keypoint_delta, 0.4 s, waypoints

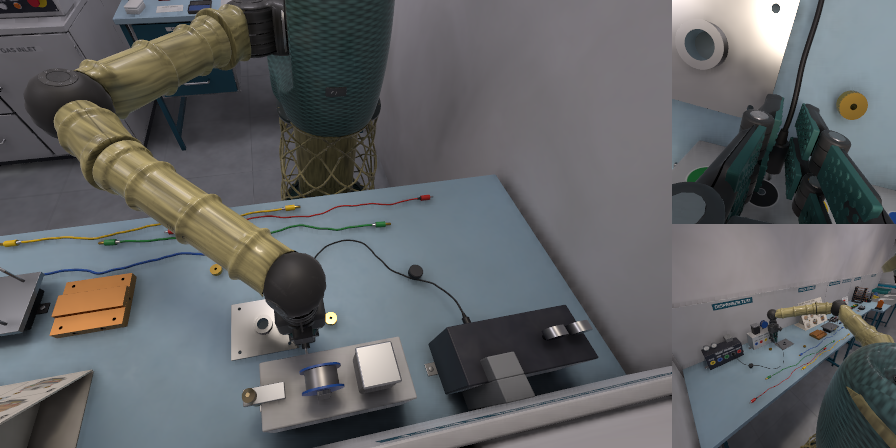R -46 628 177, 0 100 2, 98 0 19, 14. Base. Camera 692, 3 82 57, 100 -3 0

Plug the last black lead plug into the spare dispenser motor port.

R500500497513500500485500495 B500500500
